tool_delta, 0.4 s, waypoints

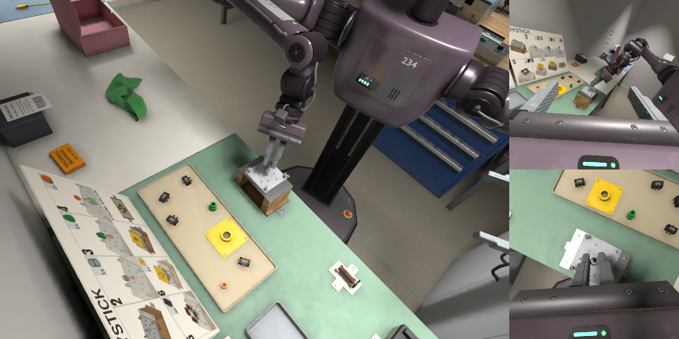R 133 614 481, -16 88 -44, -94 0 34, 12. L 484 413 267, -92 7 39, 35 -28 89, 110. Base. Camera 756, 12 80 59, 99 -15 0

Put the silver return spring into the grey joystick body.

R499499504500500500497 L500500500500500500500 B500500500
